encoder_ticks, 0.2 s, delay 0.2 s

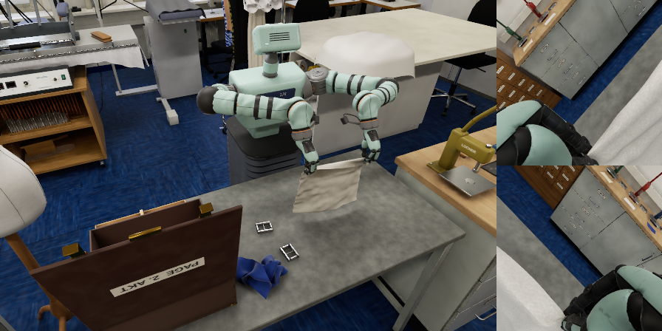R joints 116 53 -89 92 113 -86 89, 566 -93 280, -16 0 -99, 99 2 -16, 0, tips 16 37 103, 19 46 106, 6 40 103. L joints 91 59 -61 100 103 -102 93, 563 152 251, -11 0 -99, -99 0 11, 0, tips 12 -30 105, 18 -41 105, 4 -40 105. Torso joints 224. Base. Camera 1271 -568 935, -74 28 -61, 36 93 -2
3369,2653,1033,3095,3338,1073,3065,0,16,37,103,19,46,106,6,40,103,3086,2717,1350,3191,3214,888,3105,0,12,-30,105,18,-41,105,4,-40,105,224,0,0,2048

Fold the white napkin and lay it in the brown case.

3438,2673,1043,3088,3417,1012,3066,0,18,68,83,16,21,91,4,32,99,3173,2735,1346,3173,3332,815,3132,0,18,-68,82,15,-16,90,5,-28,97,223,0,0,2048
